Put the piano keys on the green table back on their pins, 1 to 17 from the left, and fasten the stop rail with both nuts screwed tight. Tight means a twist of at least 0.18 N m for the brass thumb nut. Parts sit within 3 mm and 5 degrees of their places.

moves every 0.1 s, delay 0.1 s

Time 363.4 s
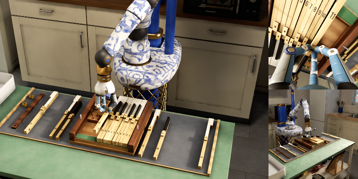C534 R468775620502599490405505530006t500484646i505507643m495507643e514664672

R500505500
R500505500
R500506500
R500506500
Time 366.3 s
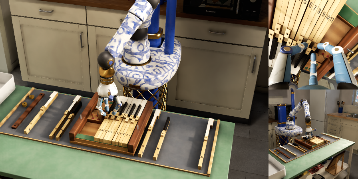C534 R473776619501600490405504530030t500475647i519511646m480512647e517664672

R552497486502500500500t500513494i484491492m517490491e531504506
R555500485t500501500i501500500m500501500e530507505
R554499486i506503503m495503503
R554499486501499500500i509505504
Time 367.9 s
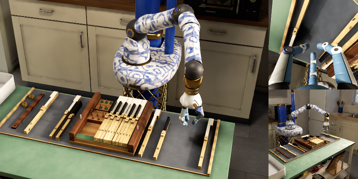C534 R564774596500600499404501530025t500480646i518510646m483510647e556688673

R533521491
R520525494
R510523497
R504517499
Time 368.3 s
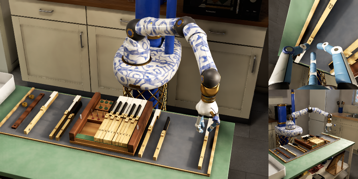C534 R576782593500600501404500529025t500480646i518510646m483510647e558699669

R500510499
R499504499500500500500
hold
hold
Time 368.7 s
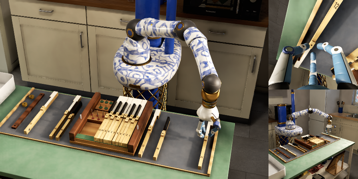C534 R577786592501600501404501529025t500480646i518510646m483510647e558700668

hold
hold
R500503500
R500508500
R500511500
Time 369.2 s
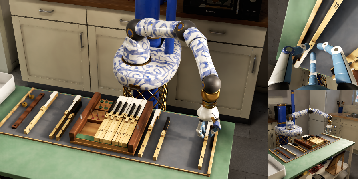C534 R577787592501600501404500529025t500480646i518510646m483510647e558701668

R500512501e504508500
R500510501
R500508500
hold
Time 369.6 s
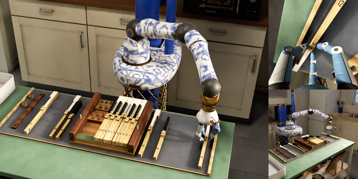C534 R577792592501600501404500529025t500480646i518510646m483510647e559704668

hold
hold
Rt500505500i495498500m505497500
R500500500i492495500
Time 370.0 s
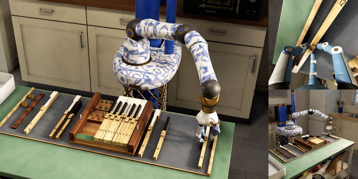C534 R577792592501600501404500529025t500480646i518510646m483510647e559704667

Rt500505500i496498500m505497500
Rt500499500i498499500m500500499
Rt500510495i490493493m512492493
Rt500519490i479486485m522486485
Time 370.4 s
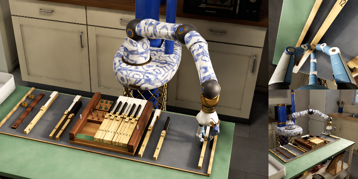C534 R577792592501600501404500529014t500483647i512508646m488508646e559704667

Rt500526484i473483478m528482478
Rt500526484i481484484m519484483
R500498500t500526485i478485482m522484481
R500496500t500525486
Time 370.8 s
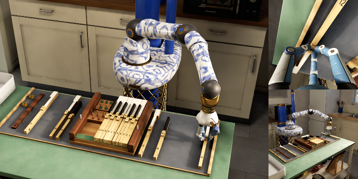C534 R577792592501600501404500529006t500484646i506507643m495507643e559704667

R500491500
R500486501
R500483501
R499483500
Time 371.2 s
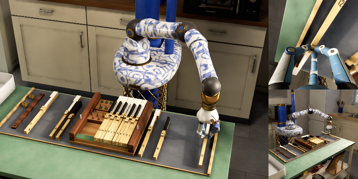C534 R577787593501600501404501529006t500485646i506507643m495507643e559701668

R499486499
R499491500
hold
R500498500
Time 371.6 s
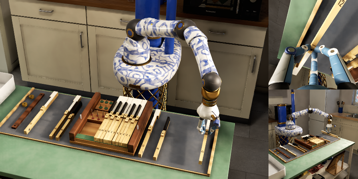C534 R577783592501600501404501529006t500485646i506507643m495507643e558699669

hold
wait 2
R499493501
R497484501
R489474504
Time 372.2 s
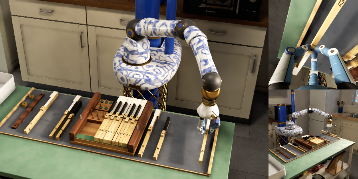C534 R577782592501600501404501529006t500485646i506507643m495507643e558697669

R478469507499501501500
R464472511
R454480515499500500500
R448489516499500500500e490468517
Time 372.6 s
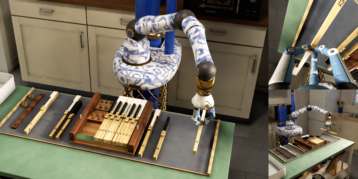C534 R568772595500600499404501530006t500485646i506507643m495507643e556688673

R447495517498500501500e490473515
R447499518498500501500e487476512
R445500517e483477509
R445499517499500500500e482479506
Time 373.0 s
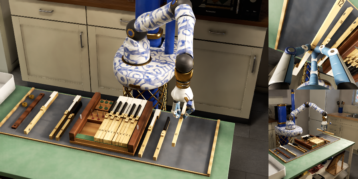C534 R547769602501600496404502529006t500485646i506507643m495507643e551675680

R445499517498500501500
R446500518498500501500
R446500517498500501500
R446500517
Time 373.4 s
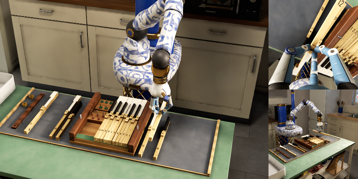C534 R522769610501600493404503529006t500485646i506507643m495507643e540665682

R447499517498500500500
R447499517498500500500
R446499517498500501500e476491499
R446500517e477494497
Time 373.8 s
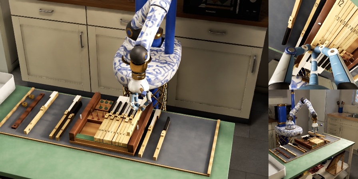C534 R499769617501599490404504529006t500485646i506507643m495507643e529659682

R447500517499500501500e475495496
R450502516498500500500e475496495
R455503514
R463505512
